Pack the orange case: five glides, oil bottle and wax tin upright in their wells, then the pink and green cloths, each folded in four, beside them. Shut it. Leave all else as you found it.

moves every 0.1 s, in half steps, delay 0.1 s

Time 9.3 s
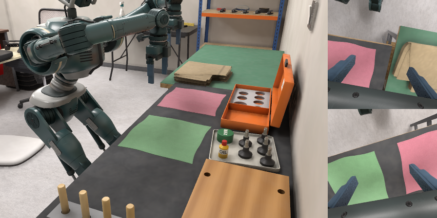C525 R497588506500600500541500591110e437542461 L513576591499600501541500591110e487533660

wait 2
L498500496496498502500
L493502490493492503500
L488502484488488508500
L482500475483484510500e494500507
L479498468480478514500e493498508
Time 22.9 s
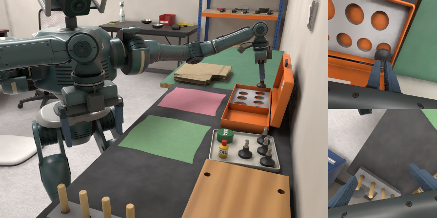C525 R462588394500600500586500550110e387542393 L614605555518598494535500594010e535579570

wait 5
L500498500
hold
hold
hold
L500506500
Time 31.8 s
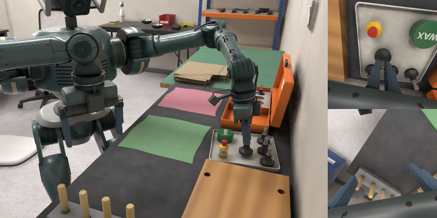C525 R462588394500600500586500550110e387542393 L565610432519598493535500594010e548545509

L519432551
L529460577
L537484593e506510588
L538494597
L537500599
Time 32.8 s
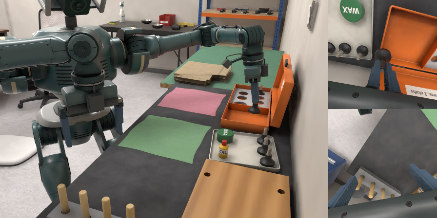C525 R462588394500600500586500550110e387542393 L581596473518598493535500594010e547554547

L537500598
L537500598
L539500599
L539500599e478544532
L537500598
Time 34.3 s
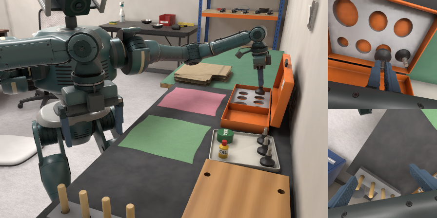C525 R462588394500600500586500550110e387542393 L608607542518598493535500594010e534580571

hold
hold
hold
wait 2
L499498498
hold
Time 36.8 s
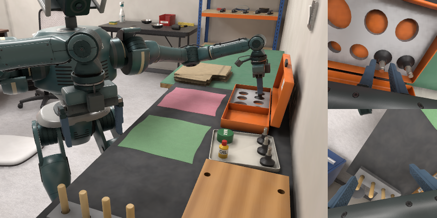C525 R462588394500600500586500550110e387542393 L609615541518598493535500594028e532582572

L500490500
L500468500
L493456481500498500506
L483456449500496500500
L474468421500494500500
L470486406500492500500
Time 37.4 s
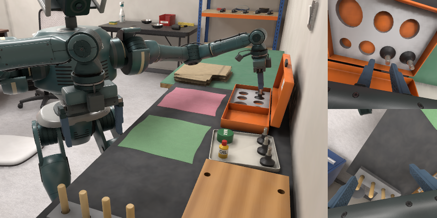C525 R462588394500600500586500550110e387542393 L606606534519598493533500594034e535579570

L466498399500490500500e518484481
L465502397500490500500
L465500397500490500500
L466500399500490500500
L468500398498490501500
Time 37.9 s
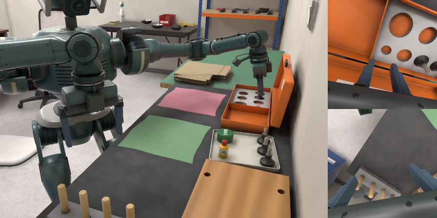C525 R462588394500600500586500550110e387542393 L598605510519598496525499597034e539573566

L465502397498490501500
L465502397498492501500
L465500397498492501500
L468500398498490501500
L470500397500490500500
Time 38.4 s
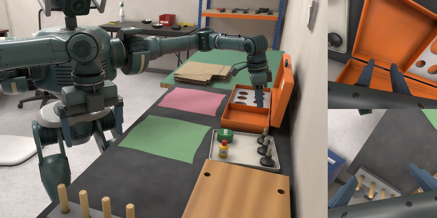C525 R462588394500600500586500550110e387542393 L588605483519598497516500599034e546559552

L478500396500490500500
L490500394498490501500
L502500409497492499500
L508500432
L508500461500498500500
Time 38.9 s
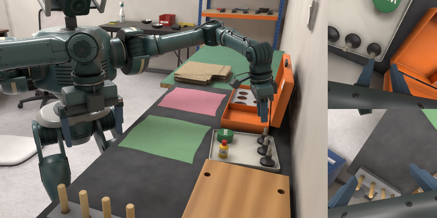C525 R462588394500600500586500550110e387542393 L584606456520598499507500600034e550548527

L506500484
hold
hold
hold
hold
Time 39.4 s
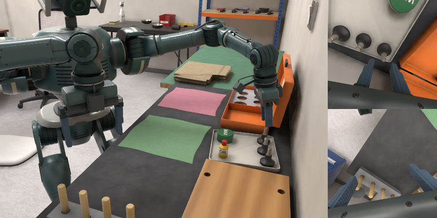C525 R462588394500600500586500550110e387542393 L585606450520598499506499600034e550548521

hold
L501500502
hold
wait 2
L499512503500500500490
L499522503
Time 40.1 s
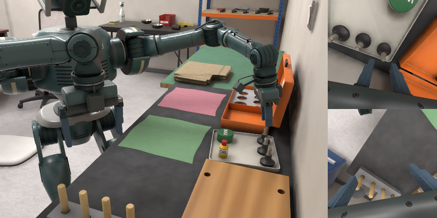C525 R462588394500600500586500550110e387542393 L585606451520598499506500600034e550548522

L499530503
L500530500
L500528500
L500524500
L500514500
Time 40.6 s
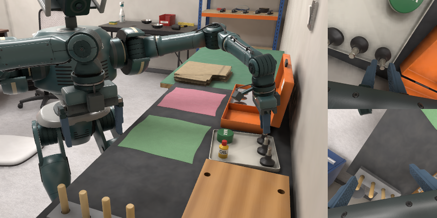C525 R462588394500600500586500550110e387542393 L585613451520598499506499600024e550550522

hold
hold
L500500500500500500484
hold
hold
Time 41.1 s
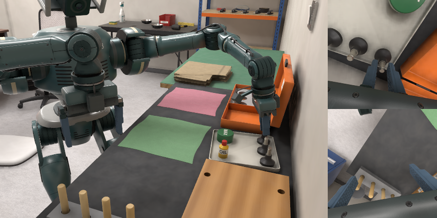C525 R462588394500600500586500550110e387542393 L585615451520598499506499600017e550551522

hold
hold
hold
L500478500
L499452503
L500420509
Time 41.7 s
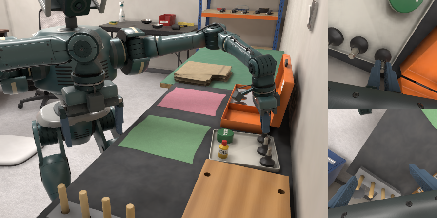C525 R462588394500600500586500550110e387542393 L585611451520598499506500600010e550550522

L501408522
L505432557500506500500
L512470592500510500500
L520494610500512500500
L525498610500512500500
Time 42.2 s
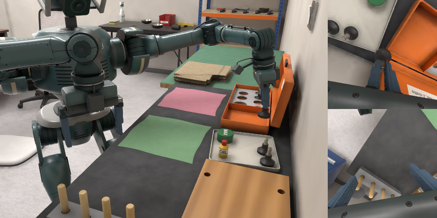C525 R462588394500600500586500550110e387542393 L587596466520598498511500599010e549549534

L526500609500512500500
L529500610500512500500
L529502610502512499500
L528500608502512499500
L528500608501512502500
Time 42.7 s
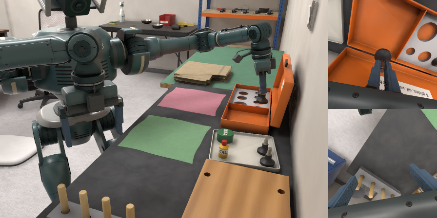C525 R462588394500600500586500550110e387542393 L594596495520598495523500597010e545562556

L528500608501512502500
L529502610502512499500e473544537
L527510605502512499500e476544529
L519538579500510500500e478542524
L515564551
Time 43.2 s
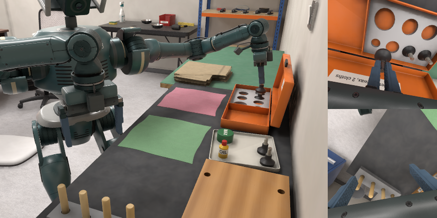C525 R462588394500600500586500550110e387542393 L602598523519598493533500594010e538574567

L507564525502502499500
L502548508
L500524500
hold
hold
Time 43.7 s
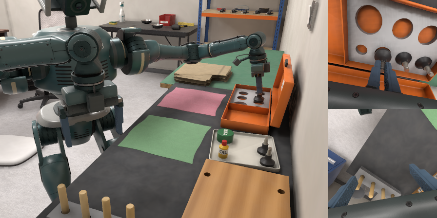C525 R462588394500600500586500550110e387542393 L603610528519598493535500594010e534579571

hold
hold
L499500498
hold
L499500498
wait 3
L503504501
L504510500
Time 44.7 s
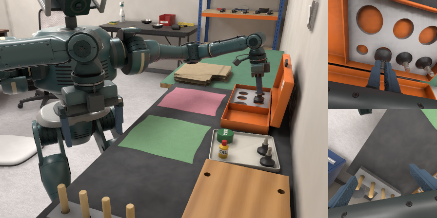C525 R462588394500600500586500550110e387542393 L603610528519598493535500594010e534579571

L504514500
L502514499
L500516500
L498516501
L500510500
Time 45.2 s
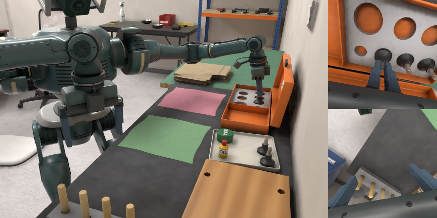C525 R462588394500600500586500550110e387542393 L604613528519598493535500594010e534579572

L500504500
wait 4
L501502502
hold
hold
hold
L500504500500500500518
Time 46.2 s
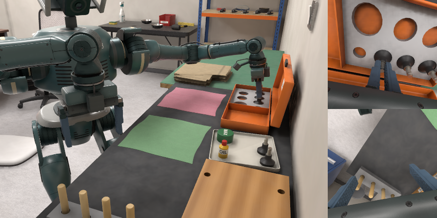C525 R462588394500600500586500550110e387542393 L604615528519598493535500594010e533580572

hold
L500502500
hold
hold
hold
L500488500
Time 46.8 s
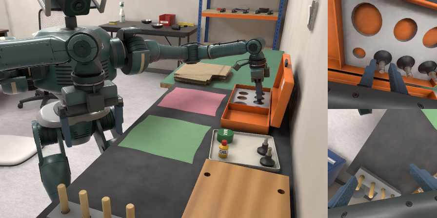C525 R462588394500600500586500550110e387542393 L604615528519598493535500594028e533580572

L500468500
L495456480500500500506
L485456449
L479468422
L473486404
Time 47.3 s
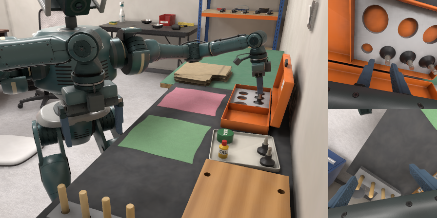C525 R462588394500600500586500550110e387542393 L602607523519598493535500594034e535577570

L472498398
L472500396
L470500397
L470500397
L472500396
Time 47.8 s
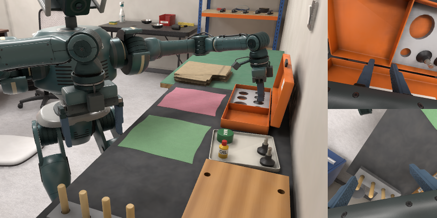C525 R462588394500600500586500550110e387542393 L595605497519598494535499594034e543566561

L472500396
L472500396
L472502396e518452421
L472500396e514456416
L472498398e510466414
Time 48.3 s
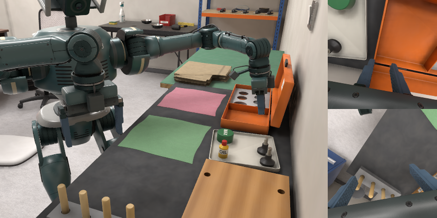C525 R462588394500600500586500550110e387542393 L586606469518598494535500594034e549554542

L474502397e506474409
L479500397e500476405
L485500410
L490500432
L495500460
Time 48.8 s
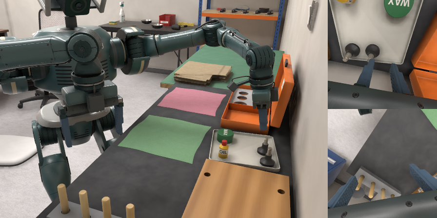C525 R462588394500600500586500550110e387542393 L580606442519598494535499594034e549547518

L500500485
L501500497
hold
hold
L504510498500500500490
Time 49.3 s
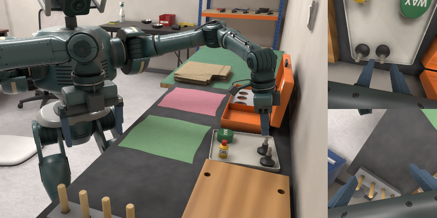C525 R462588394500600500586500550110e387542393 L580606437519598493535500594034e549547512

L507520497
L507528497
L504530498
L502528499
L501524502
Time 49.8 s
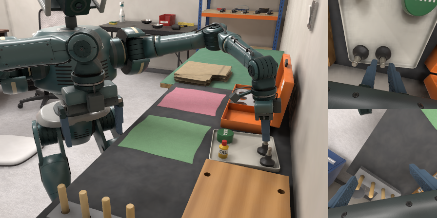C525 R462588394500600500586500550110e387542393 L581612436519598493535500594024e549549511

L501514502
hold
hold
L499500498500500500484
hold
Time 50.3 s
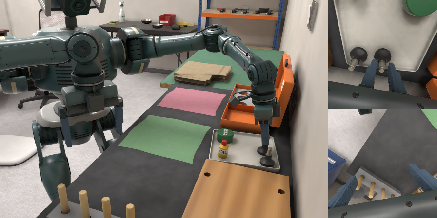C525 R462588394500600500586500550110e387542393 L581615436519598493535500594024e549550511

hold
hold
hold
hold
L500480500
L501456502
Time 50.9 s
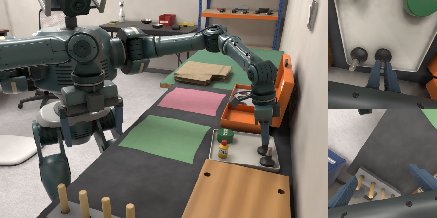C525 R462588394500600500586500550110e387542393 L581614436519598493535500594010e549550511

L500428509e494470511
L502414523e494466525
L506430555e500480553
L508460584e504500580
L512484602e503514596
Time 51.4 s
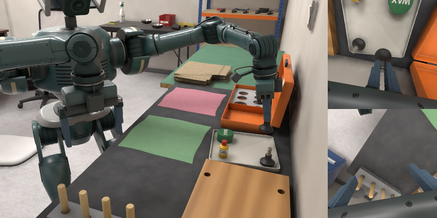C525 R462588394500600500586500550110e387542393 L582596447519598493535500594010e549545522

L511496605
L511500605
L511502605
L512500607
L512500607
